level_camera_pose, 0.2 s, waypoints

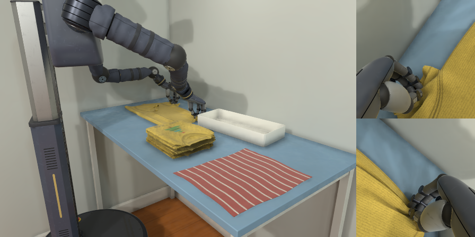R 83 427 1363, 3 100 2, 83 -4 56, 0, tips 16 46 121, 22 57 125, 4 56 124, -12 52 122, -28 54 109. L -42 427 1662, 4 100 1, -99 4 -13, 0, tips 16 -46 121, 21 -58 125, 3 -56 125, -12 -52 122, -28 -54 109. Base. Camera 442, -1 30 95, 100 2 0
R521607591503600502583496556000t500500500i500500500m500500500r500500500l500500500 L490607665504600501401504487000t500500500i500500500m500500500r500500500l500500500 B500500500

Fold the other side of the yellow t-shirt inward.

R520606591502600501583498556000t502521490i498483493m501492497r500499500l501499500 L489607666503600501401503487000t503480490i499516494m501507497
